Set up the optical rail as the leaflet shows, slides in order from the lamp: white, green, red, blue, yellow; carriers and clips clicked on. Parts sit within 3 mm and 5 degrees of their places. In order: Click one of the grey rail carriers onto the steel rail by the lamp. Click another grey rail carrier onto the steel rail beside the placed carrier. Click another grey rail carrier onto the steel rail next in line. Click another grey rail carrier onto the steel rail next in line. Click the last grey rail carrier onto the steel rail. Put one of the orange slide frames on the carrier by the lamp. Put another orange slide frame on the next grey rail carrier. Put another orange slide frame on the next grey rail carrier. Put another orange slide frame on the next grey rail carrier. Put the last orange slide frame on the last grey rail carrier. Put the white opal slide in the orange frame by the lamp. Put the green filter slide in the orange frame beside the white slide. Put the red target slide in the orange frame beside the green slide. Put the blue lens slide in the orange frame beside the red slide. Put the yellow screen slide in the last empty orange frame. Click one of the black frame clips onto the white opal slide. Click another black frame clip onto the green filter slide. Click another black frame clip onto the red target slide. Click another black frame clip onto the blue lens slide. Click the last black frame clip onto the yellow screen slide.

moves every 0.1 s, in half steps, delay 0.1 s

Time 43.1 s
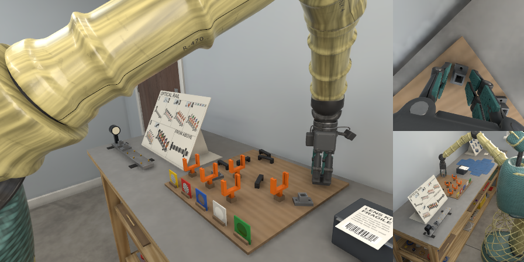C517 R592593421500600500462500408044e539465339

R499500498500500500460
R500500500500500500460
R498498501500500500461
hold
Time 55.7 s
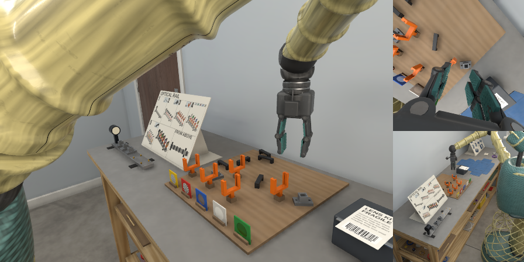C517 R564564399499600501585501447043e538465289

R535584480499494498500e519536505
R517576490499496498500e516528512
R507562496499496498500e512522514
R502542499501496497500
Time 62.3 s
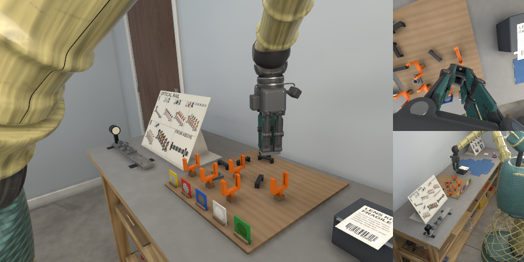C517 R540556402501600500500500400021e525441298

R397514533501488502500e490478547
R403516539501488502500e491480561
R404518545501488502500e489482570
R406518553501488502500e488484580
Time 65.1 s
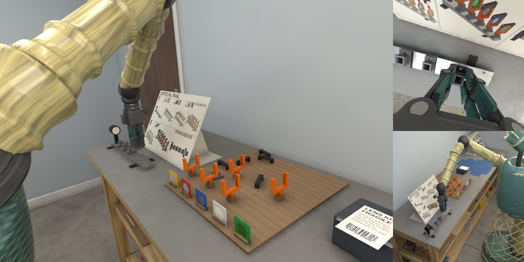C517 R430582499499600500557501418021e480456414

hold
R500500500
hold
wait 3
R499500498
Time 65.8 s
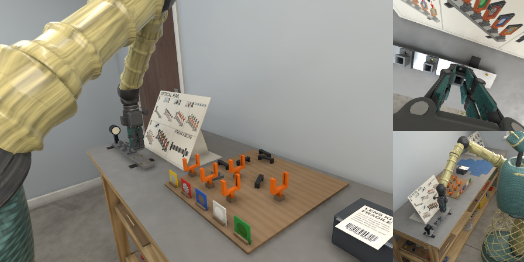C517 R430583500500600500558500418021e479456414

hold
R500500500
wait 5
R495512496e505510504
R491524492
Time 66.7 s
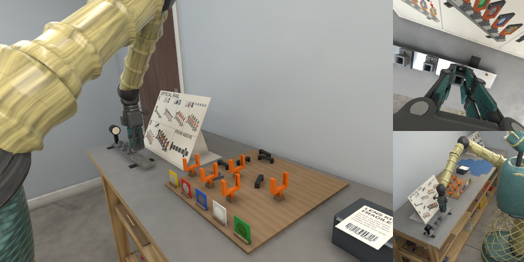C517 R430584499500600500558500418021e480457415

R493526495
R496522498
R499516498
R502512499
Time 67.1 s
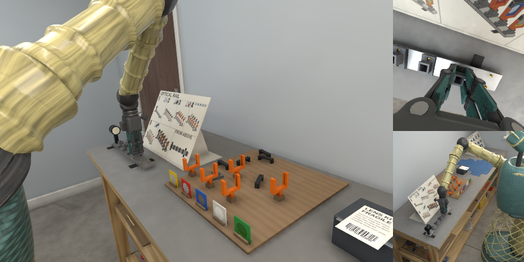C517 R429589499500600500558500418021e479459417

R500512500
R500514500
R500518500
R500522500
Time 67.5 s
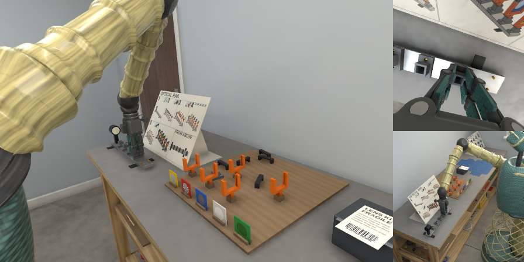C517 R429591499500600500558500418021e478460418

R500522500
hold
hold
R500508500
R500496500e509502495
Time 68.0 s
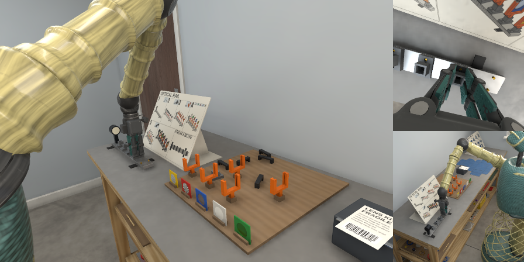C517 R429591499500600501557501418021e478460417

R500494500e509500495
R500492500e503498498
Re502496499
hold
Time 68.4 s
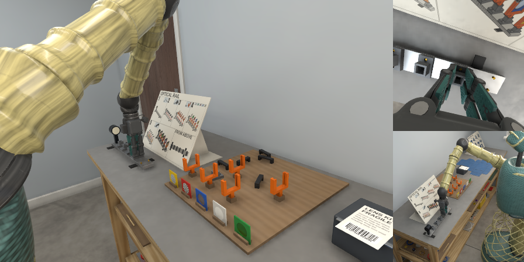C517 R429591499500600500558500418021e479461417

hold
R500496500
R500498500500500500514
hold
hold
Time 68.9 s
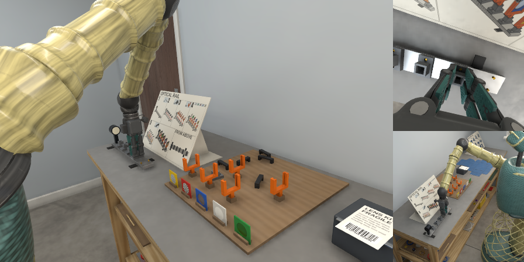C517 R429591499500600501557501418028e479460417

hold
hold
hold
R501482497
R504462495500498500509
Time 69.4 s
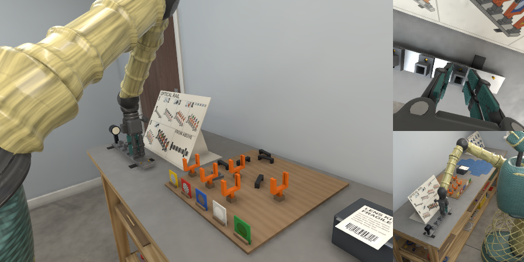C517 R429590499500600500557501418036e479460417

R519454477500490500500
R537456456500480500500
R553462440500472500500e566476437
R564468427498466501500
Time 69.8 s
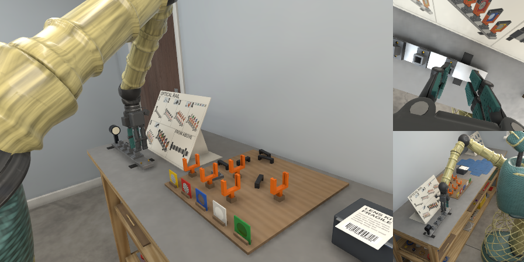C517 R436580490500600501568501427044e488453406

R570476421498464501500
R570480421500464500500e577488422
R574482423498464501500e580496418
R579484428497466499500e574500416
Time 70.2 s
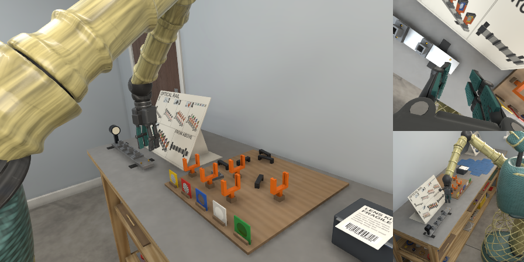C517 R452575473499600501586501448044e505450388

R583486432499466498500e571506414
R585484435499464498500e569510410
R589482442498464501500e566514410
R592484448498464501500e561518410
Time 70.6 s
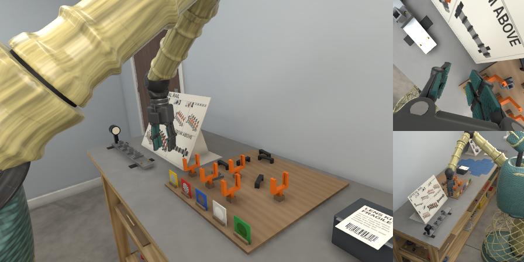C517 R471572458499600501596501473044e521452368

R597484452499464498500e558524412
R600484457499464498500e552528413
R600492461499466498500e547532420
R599504464499466498500e542536428
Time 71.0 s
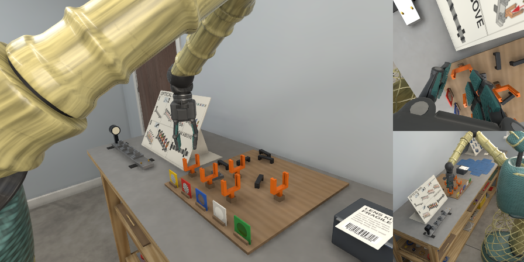C517 R493569448499600501600501500044e533458348

R592524468499466498500e537540444
R578546472499464498500e535546460
R551556480499464498500
R527556491500466500500
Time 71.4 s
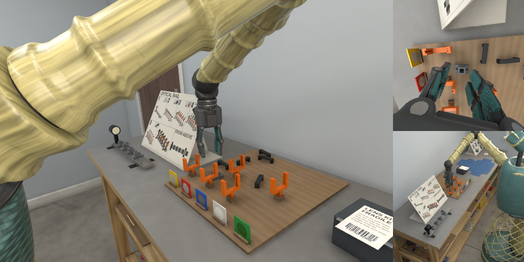C517 R510577442499600500596501527044e541467339

R508542498500474500500
R502526499499484498500
R499512498499492498500
hold
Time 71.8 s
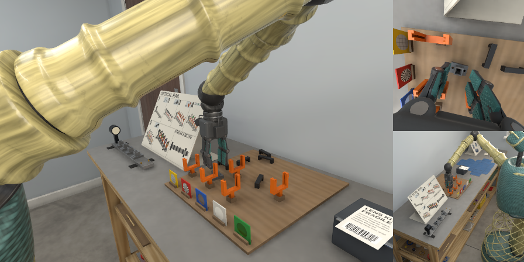C517 R511584442500600499591501540044e542471340

hold
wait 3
R499498503
hold
hold
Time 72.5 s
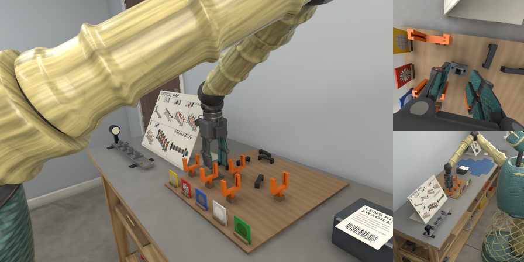C517 R511584442500600499591501540044e542470340

hold
R497512502
R495526503502498499500e505516509
R498534504
R498536501500498500500
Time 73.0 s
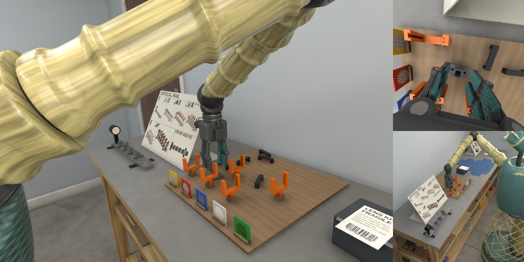C517 R510588442500600500591500541044e542473342

R498528501
R498518501
R498508501
hold
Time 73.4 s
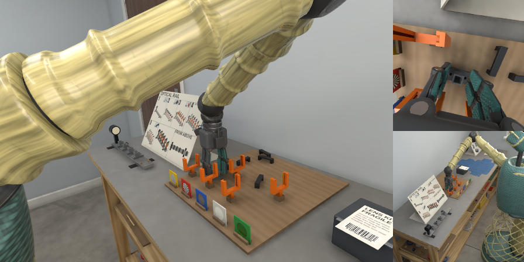C517 R511593443500600500591500542045e542474345

hold
R500498500500498500460
R500498500500498500460
R498500501500500500460
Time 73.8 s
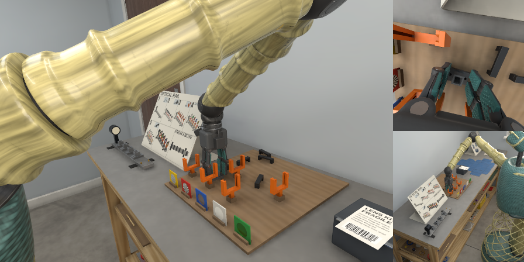C517 R511593443500600500590500543026e542474345

R498500501500502500474
hold
hold
R500482500
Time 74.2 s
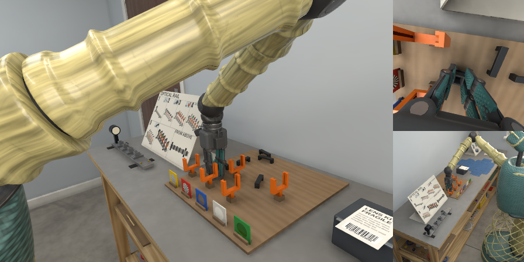C517 R511593443500600500591500542021e542474345

R498462501e499490482
R496440500500498500500
R491426500500496500500
R478412506500496500500e487464482
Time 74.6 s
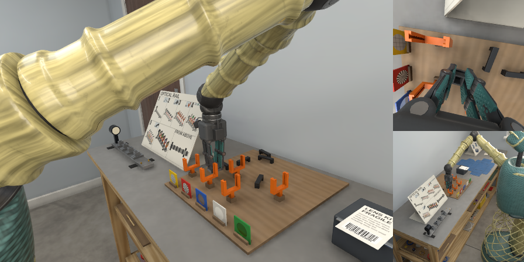C517 R510581443500600500590500543021e541470340

R463410512500496500500e484462493
R441428518498496501500e478462515
R421452522498494501500e473464538
R406480526e472472555
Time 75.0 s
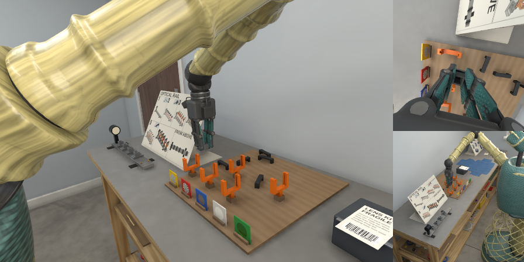C517 R497566446500600500589500546021e537461343

R401504529500496500500e470480568
R403518532500494500500e467488579
R406520537e466492582
R409522543501496502500e462496584
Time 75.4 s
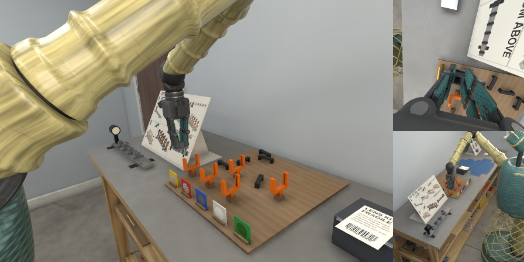C517 R476568453501600499587500549021e529458360

R411522550501494502500e458500588
R415524557e455506590
R419524564501496502500e452510589
R426524568501494502500e452516585
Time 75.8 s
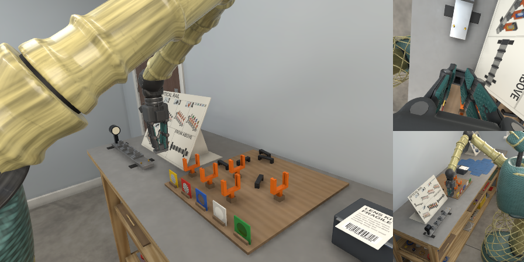C517 R458573466500600499585500552021e519458380

R430522572e449520584
R436522569501496502500e450522579
R440524564503496501500e453524571
R450524554503496501500e461524557
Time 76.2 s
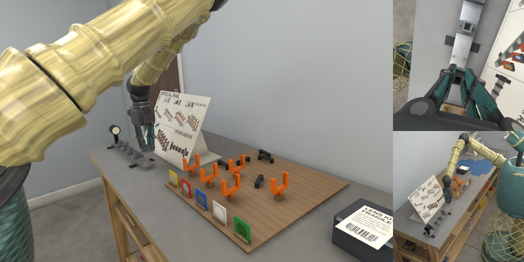C517 R443578481500600499583501555021e507463398

R464522541503496501500e472522544
R480516525502496499500
R491512512
R498508504501498502500
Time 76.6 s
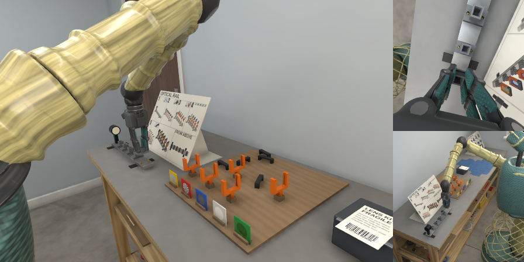C517 R437582487500600500582500557021e502466405

R500504500
R500502500500500500500
hold
hold
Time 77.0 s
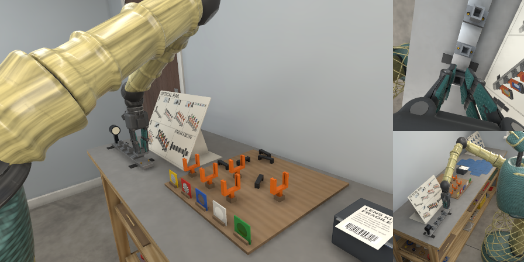C517 R437583487499600500582501558021e502467405

hold
hold
hold
hold
R501500497
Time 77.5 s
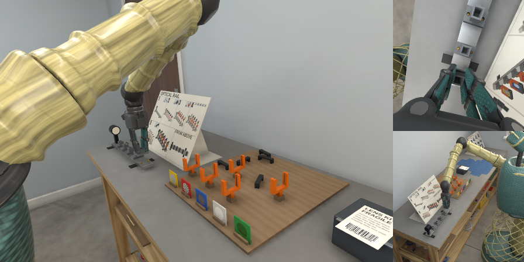C517 R437583487499600500582501558021e502467405

hold
hold
hold
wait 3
R510510485
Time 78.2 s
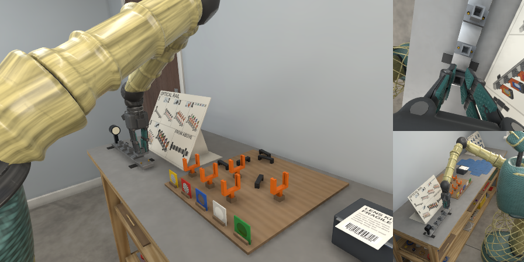C517 R437583487499600500582501558021e503467405

R520522470
R515524478
R505518493e507512501
R498516501
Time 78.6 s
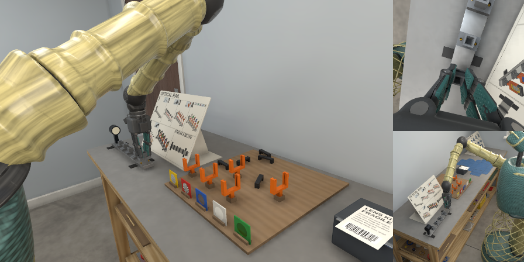C517 R440587483499600500582501558021e505468403

R498514501
R500512500
R500512500
R500518500
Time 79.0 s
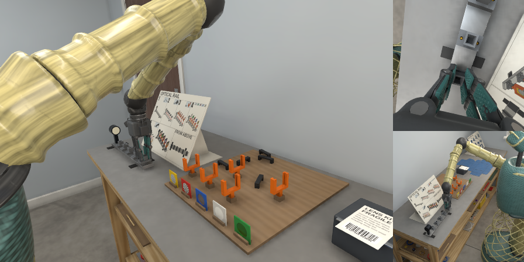C517 R440590483499600500582501558021e505469404

R500522500
R500520500
hold
hold
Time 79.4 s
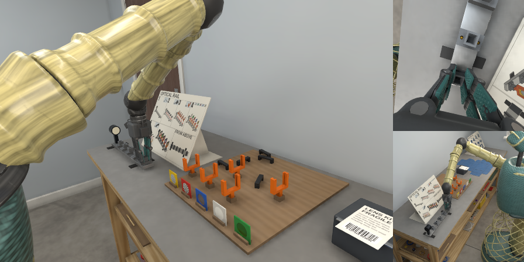C517 R440591483500600500582500558021e505469405

R500506500
R500496500e504500495
R500492500e504500495
Re502500499
hold
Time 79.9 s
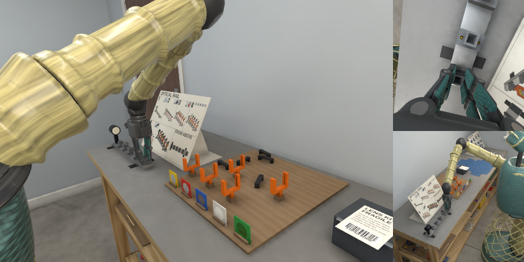C517 R440591483500600500582500558021e505469404

hold
R498496501
R498498501500500500514
hold
hold
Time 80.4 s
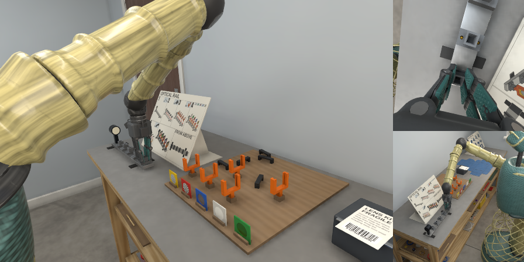C517 R440591483500600500582500558030e505469404

hold
R502502499
hold
hold
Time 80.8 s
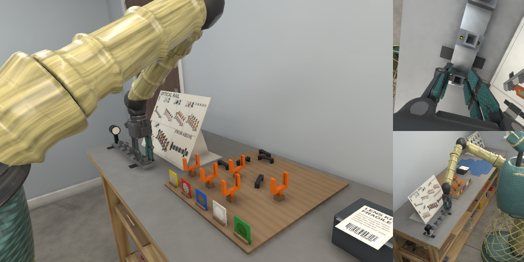C517 R440591483500600500582500558036e505469404

hold
R499480498
R501462497500502500500
R512450489500512500500e511472471
R527448478500522500500e518468460
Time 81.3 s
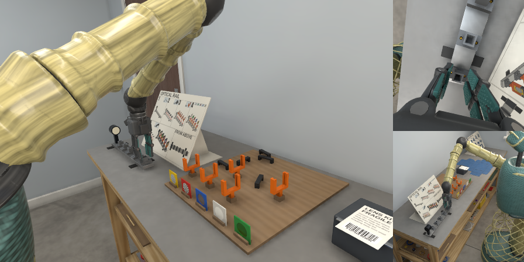C517 R441586482500600500583500556036e506465401

R541456467500530500500e524464449
R550468458500534500500e526464444
R554476453499538498500e527470443
R553480451499538498500
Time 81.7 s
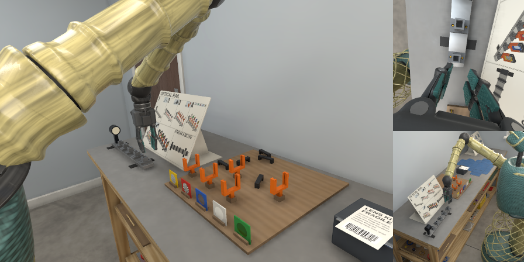C517 R450577474500600501594500535036e512458388

R556486452498536501500
R557490451498538501500e526480441
R557492451499538498500e526482441
R556492452499536498500
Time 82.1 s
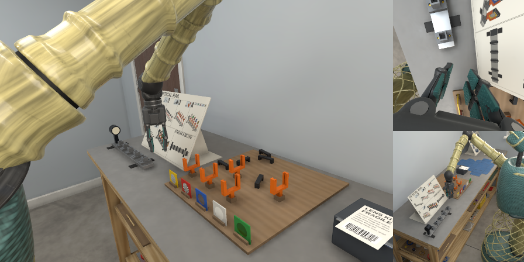C517 R463574463499600500600501507036e518453375

R556492452499536498500
R556492452497538499500e519484441
R557492451498538501500e522488437
R556494449500536500500e520488438
